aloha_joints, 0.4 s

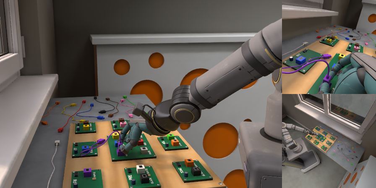R joints -96 59 -67 134 41 -1 86, 465 87 836, 56 20 -81, 43 -90 8, 4, tips 17 27 88, 16 50 91, 5 37 53. Torso joints 508. Base. Camera 261 772 1133, 21 -95 -22, -98 -21 -1
[-1.669, 1.029, -1.168, 2.344, 0.719, -0.009, 1.499, 0.05, 0.017, 0.027, 0.088, 0.016, 0.050, 0.091, 0.005, 0.037, 0.053, 0.508, 0.000, 0.000, 0.000]

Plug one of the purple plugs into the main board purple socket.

[-1.706, 1.016, -1.203, 2.366, 0.715, 0.006, 1.493, 0.06, 0.017, 0.026, 0.088, 0.016, 0.052, 0.091, 0.005, 0.037, 0.052, 0.509, 0.000, 0.000, 0.000]
